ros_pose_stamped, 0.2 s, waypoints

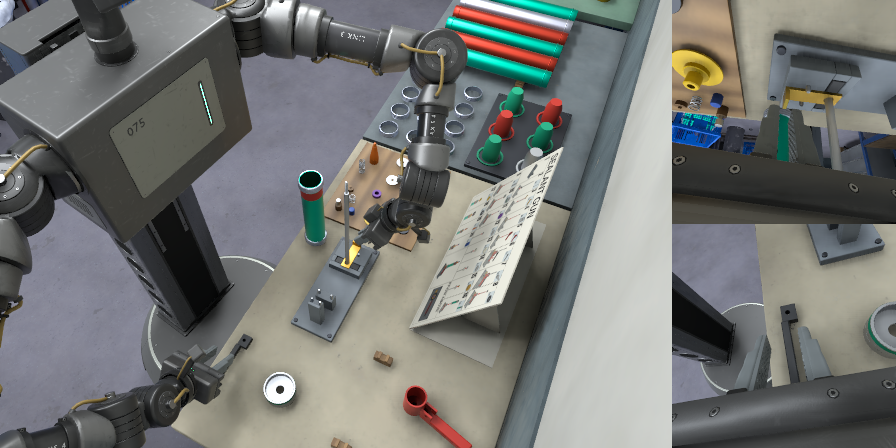R 302 -186 54, -12 76 -64, 99 15 0, 31. L 379 221 66, -53 -14 -84, 13 -99 8, 12. Base. Camera 763 -368 1109, -36 46 -82, 81 59 -2
right_pose: {position: {x: 0.3022, y: -0.1861, z: 0.0543}, orientation: {x: -0.589, y: -0.689, z: -0.276, w: 0.320}}
right_gripper: {position: 0.0313}
left_pose: {position: {x: 0.3789, y: 0.2211, z: 0.0659}, orientation: {x: 0.957, y: 0.049, z: -0.280, w: 0.058}}
left_gripper: {position: 0.0119}
base: {forward: 0.0000, left: 0.0000, turn_left: 0.000}

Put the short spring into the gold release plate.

right_pose: {position: {x: 0.3021, y: -0.1851, z: 0.0546}, orientation: {x: -0.589, y: -0.689, z: -0.276, w: 0.319}}
left_pose: {position: {x: 0.3640, y: 0.2361, z: 0.0709}, orientation: {x: 0.943, y: -0.024, z: -0.275, w: 0.184}}
left_gripper: {position: 0.0340}
